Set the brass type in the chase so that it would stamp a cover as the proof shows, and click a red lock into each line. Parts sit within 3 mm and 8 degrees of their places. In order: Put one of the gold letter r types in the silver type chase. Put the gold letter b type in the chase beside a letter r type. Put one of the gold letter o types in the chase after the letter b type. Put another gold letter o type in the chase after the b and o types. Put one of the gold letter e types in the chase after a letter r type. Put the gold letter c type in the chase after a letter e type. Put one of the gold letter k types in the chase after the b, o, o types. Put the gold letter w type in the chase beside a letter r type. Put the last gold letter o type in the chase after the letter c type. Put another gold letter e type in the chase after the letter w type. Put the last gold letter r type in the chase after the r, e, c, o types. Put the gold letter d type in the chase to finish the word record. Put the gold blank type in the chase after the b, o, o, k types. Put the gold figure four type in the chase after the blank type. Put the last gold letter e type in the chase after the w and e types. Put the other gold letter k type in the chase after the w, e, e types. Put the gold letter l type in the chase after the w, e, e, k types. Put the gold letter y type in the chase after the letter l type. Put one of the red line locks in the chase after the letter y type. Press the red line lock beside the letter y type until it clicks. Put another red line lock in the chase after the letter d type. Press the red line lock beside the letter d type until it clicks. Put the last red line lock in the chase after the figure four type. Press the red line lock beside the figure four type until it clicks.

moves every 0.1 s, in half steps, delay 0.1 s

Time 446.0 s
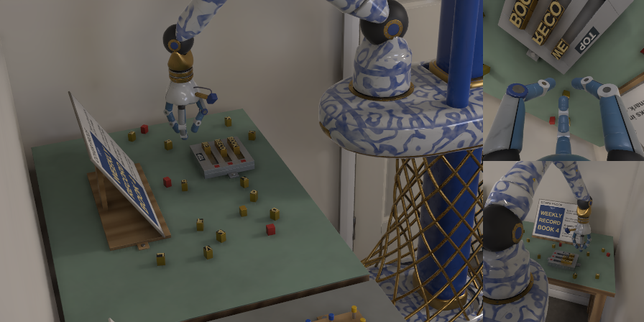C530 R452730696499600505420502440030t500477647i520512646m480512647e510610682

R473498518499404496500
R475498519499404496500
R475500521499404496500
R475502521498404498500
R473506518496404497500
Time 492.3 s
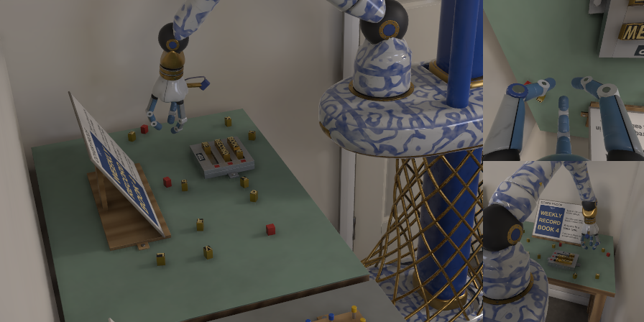C530 R440730705485598511482509402030t500477647i520511647m480512647e509611690

R446500535515410494500
R447498533517410494500
R447498533517408494500
R449500531517414494500
R453500529515422496500e487534532
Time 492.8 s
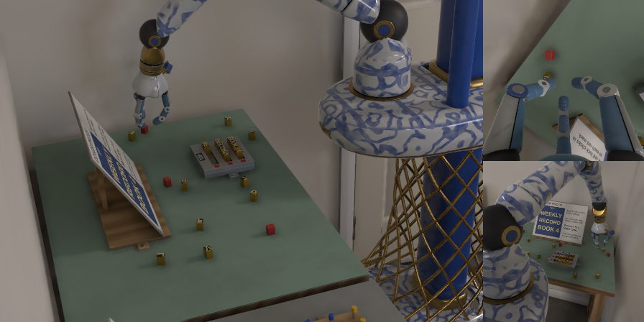C530 R424730714481598511566521428030t500477647i520511647m480512647e504622706

R465500521512440498500
R478500513508460499500
R487500508506478501500
R493500503502490500500
hold
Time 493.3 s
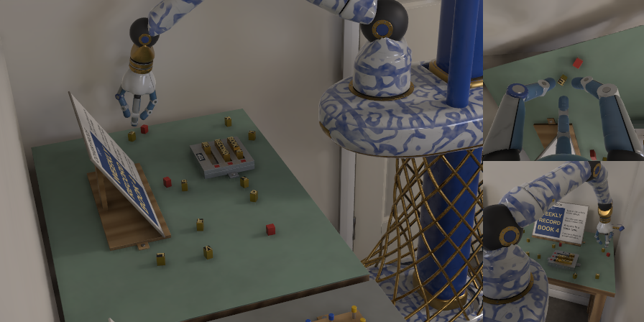C530 R418730717479597511586524456030t500477647i520511647m480512647e502626710

hold
hold
B502499500
B507498500
B511497500
B511497500
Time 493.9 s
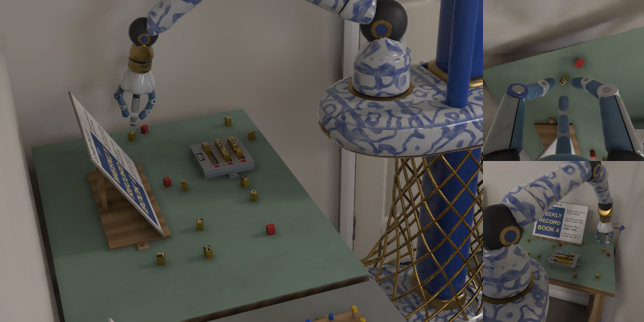C530 R417730717478597511586524456030t500477647i520511647m480512647e501626710

hold
hold
R502498500
hold
hold
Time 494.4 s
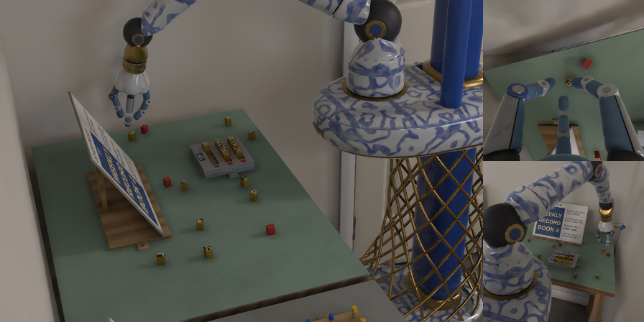C530 R414730717478597511586524456030t500477647i520511647m480512647e498626710

hold
R500504500
R498512500
R496524499
R496534501
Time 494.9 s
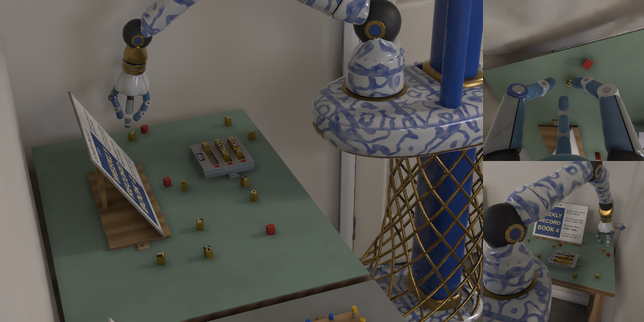C530 R414731717478597511586524456030t500477647i520511647m480512647e497627710

R498540502
R500538500t500503500i497499500m503498500
R500526500t500509500i492496500m505497500
R500512500t500506500i493496500
R500504500t500505500m505497500
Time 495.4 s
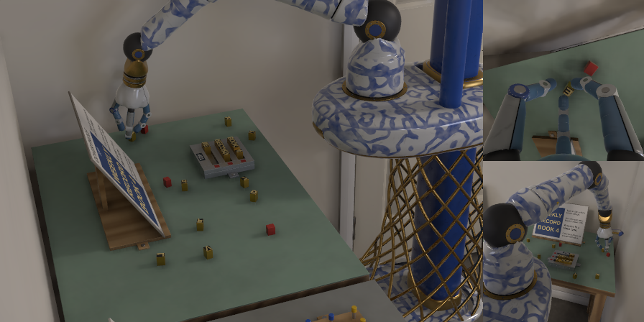C530 R413740717479597511586524456025t500480647i518511647m482510647e495633710

Ri499499499m501499499
Rt500504498i495497497m505497497
Rt500506497i490495495m509495495
Rt500507496i488494494m511494494
hold
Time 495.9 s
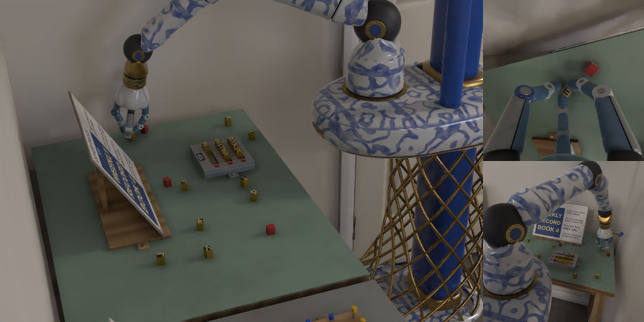C530 R413740717478597511586524456012t500489645i514506646m485506646e495633710

Rm511497495
R500498500t500501500i490498496m510498496
R500484500t500499501i492499497m508499497
R500468500i493500497m507500498
R502450498500504500500t500498501
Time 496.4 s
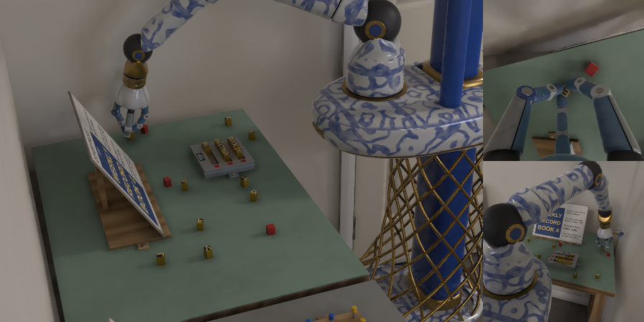C530 R413739717478597511586524456010t500491644i513504646m485505645e495633710

R505440497498510500500i494500498m506500498
R513450492492524499500
R522470487488542498500t500499500i495501498m506500498
R531488480482564497500
R536496473480580499500m505500498
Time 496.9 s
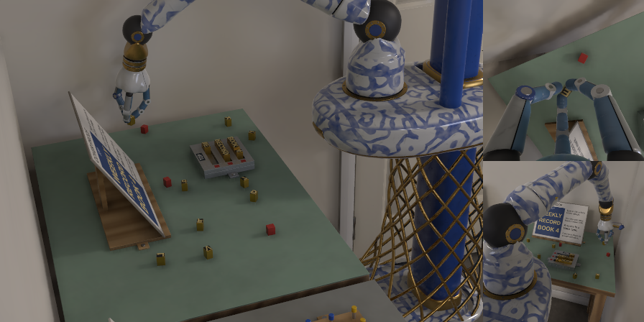C530 R416728716481598510577522440012t500489645i514505646m485506646e499624708

R540498474480588497500i495500498
R542498474481590495500
R543500472483590493500
R543500472485590494500
R543500472485592492500
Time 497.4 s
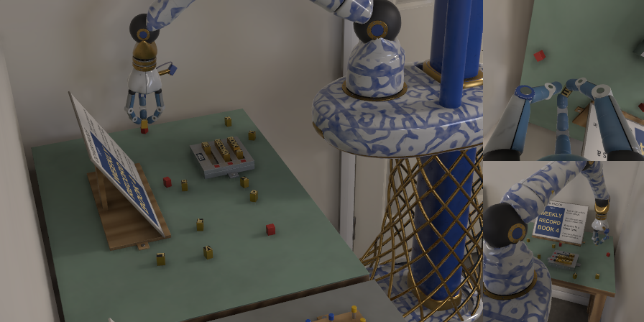C530 R428727708490599504504505400013t500489644i514505646m485506646e501617700

R543498472487592490500
R543500472490592488500
R543500470492590489500
R543500472494592489500e506490462
R543498472494592487500
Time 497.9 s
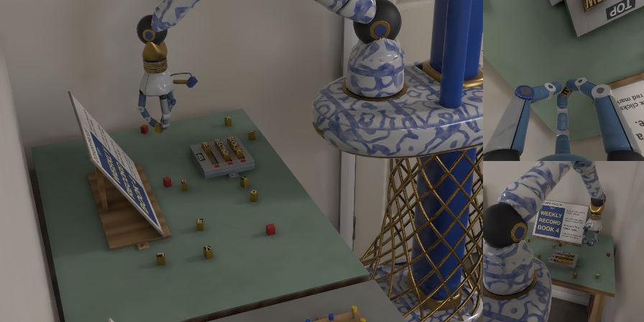C530 R438727701500600499435499424013t500489644i514505646m485506646e503614694

R541500472496592485500
R541500472498590484500
R543500472500590484500
R543498472503590482500
R543500472505590481500
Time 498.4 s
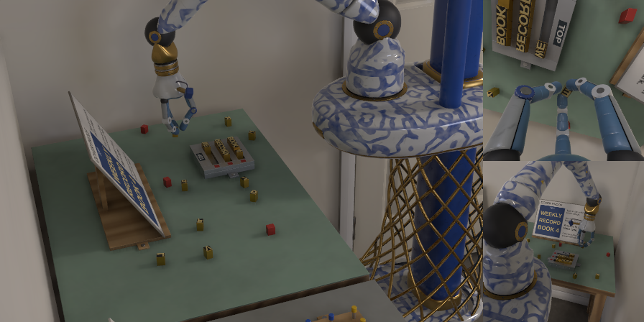C530 R451727693510599493401511506013t500489644i514505646m485506646e505611684

R543500472507592481500
R543502472509590479500
R543504472509588479500
R538508473509582479500
R536510477511572481500
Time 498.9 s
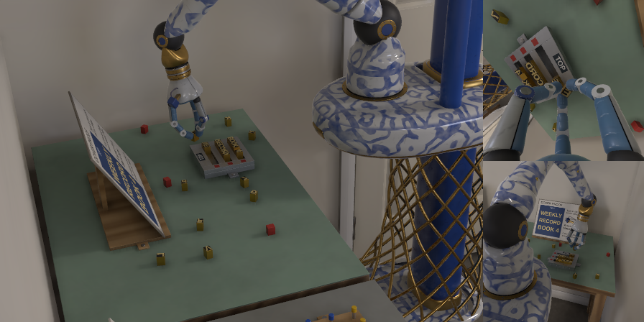C530 R461727686520597488434522572013t500489644i514505646m485506646e507611677

R527510484508554485500
R516508490506536489500
R509506495503520494500
R505502497503508496500
R502500498
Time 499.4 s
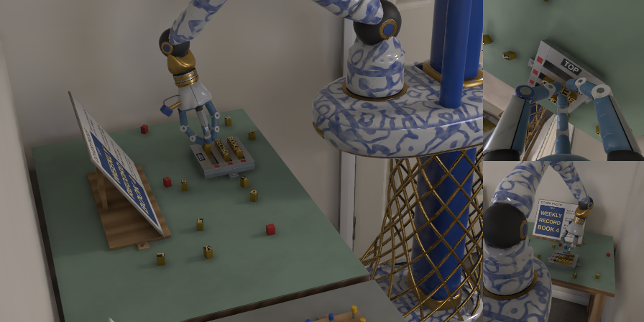C530 R467730682525596485474522594013t500489644i514505646m485506646e507613672

R500500500500500500500
hold
hold
hold
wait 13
R500508498500508500500
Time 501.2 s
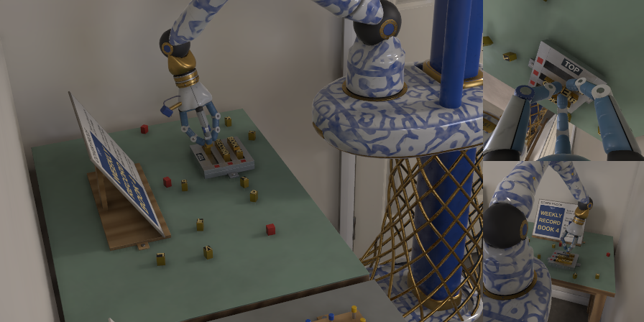C530 R468730682525596485475522594013t500489644i514505646m485506646e507613672

R500516498500516500500
R500518498500512500500
R500516500e493512495
R498512500
R498508502
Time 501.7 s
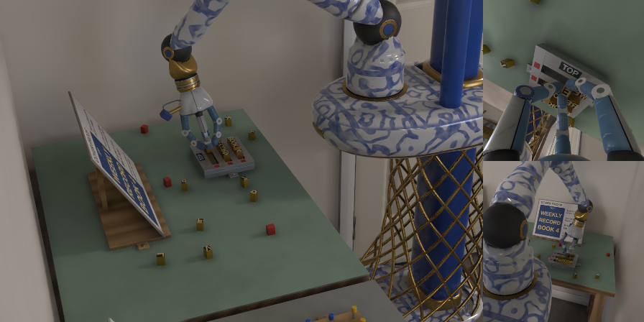C530 R468734682524596483482522596013t500489644i514505646m485506646e505615671

R496506501500500502500
R496504499501500506500
R502504498501500518500
R508506499502500527500t500499501
R510504501502500527500
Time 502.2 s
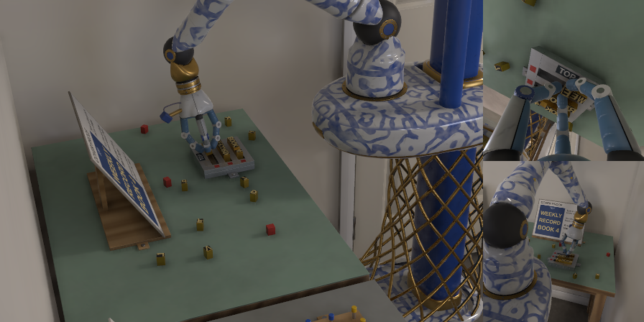C530 R467736682518597483481520596013t500489644i514505646m484507646e506614672

R508504501503498521500
R504502501502498510500
R502500500501500504500
hold
hold
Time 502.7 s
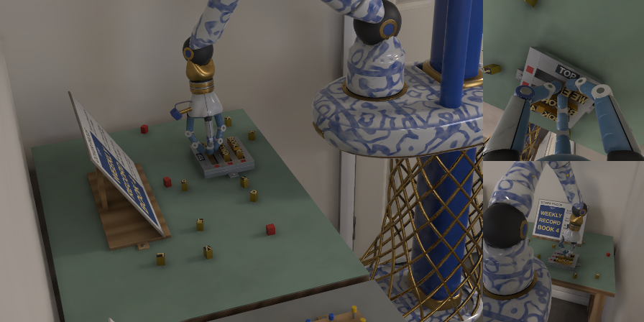C530 R468736682504599485478515596013t500488645i514505646m485506646e510608673

hold
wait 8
Rt500498500i497501499m502501499
Rt500494501i501503500m499503500
Rt500492501i503505501m497504501
Ri503505501
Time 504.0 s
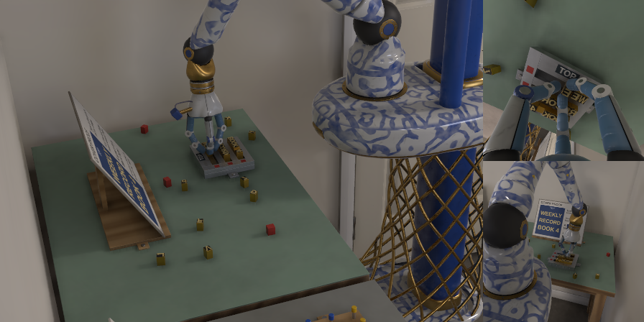C530 R468736682504599485478515596017t500484646i516507646m485507645e510608673

Rm497503502
Rm496503502
Ri501500500m496504502
Rm495504502
hold
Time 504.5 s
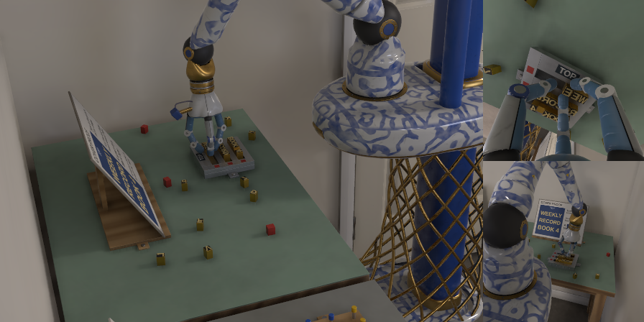C530 R468736682504599485478515596023t500479646i518511647m485509646e510608673

Rm494504502
Rm494505502
hold
Rm494505502
Rm493505502
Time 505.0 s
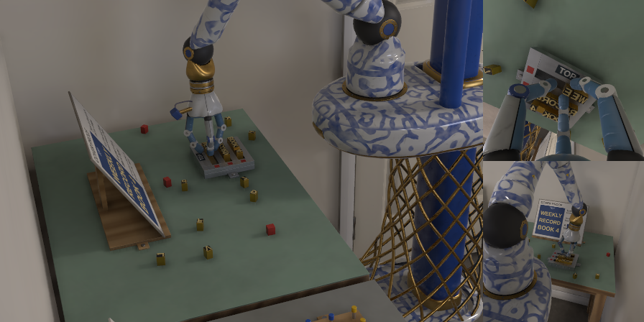C530 R468736682504599485478515596024t500479646i518510647m484510646e510608673

hold
hold
Rm493504503
hold
R502500502m492504503
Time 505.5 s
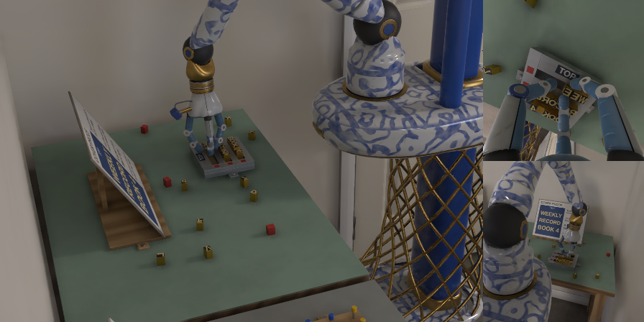C530 R468736682504599485478515596025t500479646i518510647m483510646e510608673

R502496502
R504490503t500498500i501501499m490505502
R504480503500502500500i502501500m490505502
R507470505502506498500
R517470521504518499500m496501501
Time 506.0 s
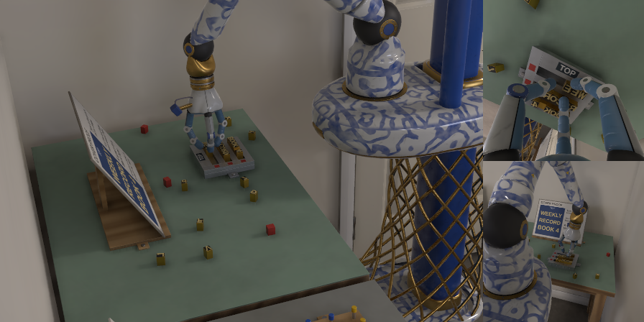C530 R468733683504599485479515597032t500478646i519511646m476514648e512607673

R531476539507534497500m504497499
R548482562511554496500m506497498
R561486578515568496500m505497498
R565490580515572496500
R562494576514568498500
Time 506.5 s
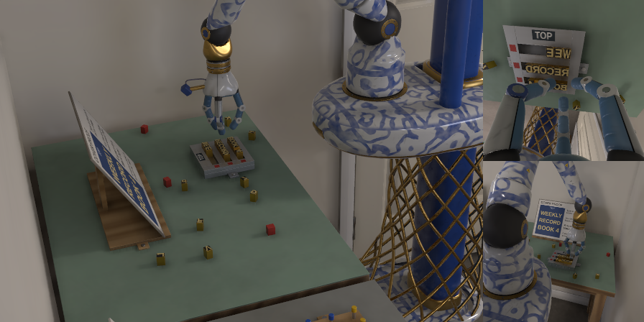C530 R481727699501600494528506596030t500477646i520511647m479512647e519599674

R546496559510552499500
R532498541508536499500
R519500523506520499500
R509502509502510498500
hold
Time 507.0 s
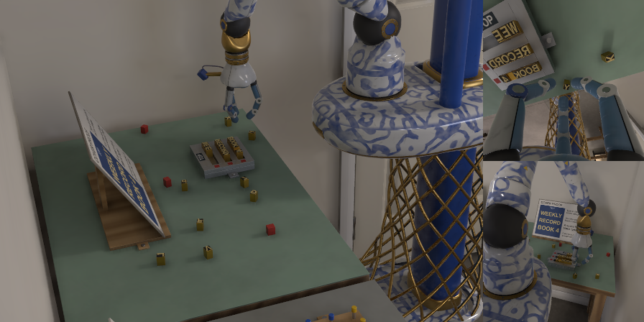C530 R488727709500600500555500583030t500477646i520511647m479512646e520598675

R500500502
hold
hold
R494500511502508500500
R488502527502518500500
R479508549500534500500
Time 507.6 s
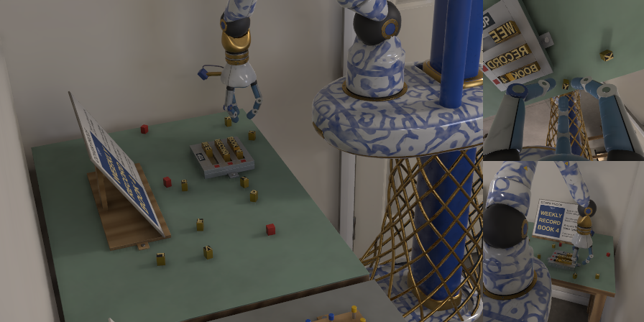C530 R488727711500600500559500581030t500477646i520511647m479512646e519599675

R469514570500550500500e453542515
R466524580500556500500e444552520
R467528574502554502500
R475528559502542502500
R484520538502528502500
